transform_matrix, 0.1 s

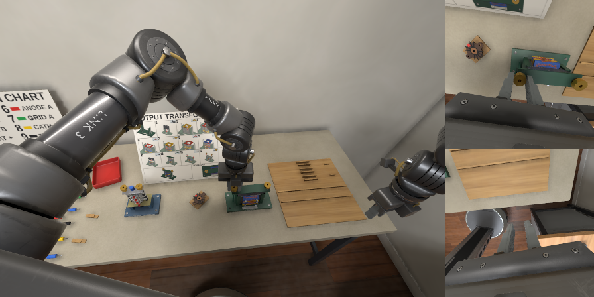R 450 -370 191, 0 0 -100, 41 -91 0, 22. L 496 49 119, 0 0 -100, 18 -98 0, 25. Base. Camera 127 15 739, 65 14 -74, 20 -98 0
right matrix: 0.911 0.413 -0.002 0.450 0.413 -0.911 0.000 -0.370 -0.002 -0.001 -1.000 0.191; gripper: 0.022
left matrix: 0.983 0.184 -0.003 0.496 0.184 -0.983 -0.001 0.049 -0.003 0.000 -1.000 0.119; gripper: 0.025
base: 0.000 0.000 0.000

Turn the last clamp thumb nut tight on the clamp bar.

right matrix: 0.910 0.414 -0.002 0.451 0.414 -0.910 0.000 -0.369 -0.002 -0.001 -1.000 0.191
left matrix: 0.985 0.174 -0.003 0.496 0.174 -0.985 -0.001 0.049 -0.003 0.000 -1.000 0.119; gripper: 0.010
